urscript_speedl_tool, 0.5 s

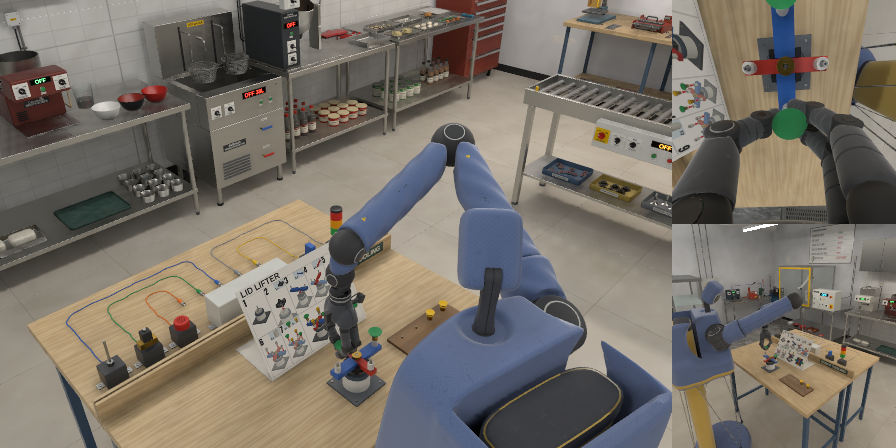R 4 1180 1217, 0 100 2, 60 1 -80, 3, tips 0 -12 175, 15 13 177, -15 13 177. Base. Camera 1372, 0 53 85, 100 1 0

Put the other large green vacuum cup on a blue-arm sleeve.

speedl(in_tool([-0.024, 0.003, 0.040, 0.00, 0.00, 0.00]), a=5)
rq_move(255)
set_thumb([0.000, 0.000, 0.000])
set_index([0.000, 0.000, 0.000])
set_middle([0.000, 0.000, 0.000])
set_base([0.000, 0.000, 0.000])
